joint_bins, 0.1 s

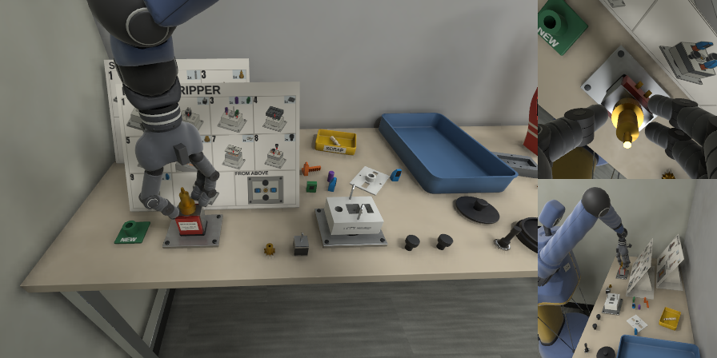R joints 139 8 -115 122 -49 32 -102, 523 117 97, 0 1 -100, 61 -79 -1, 39, tips 0 -31 177, 15 30 178, -15 30 178. Torso joints 455. Camera 140 -12 461, 77 -8 -64, -11 -99 0

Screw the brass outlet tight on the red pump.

130 127 125 128 132 129 91 65 128 128 128 128 128 128 128 128 128 128
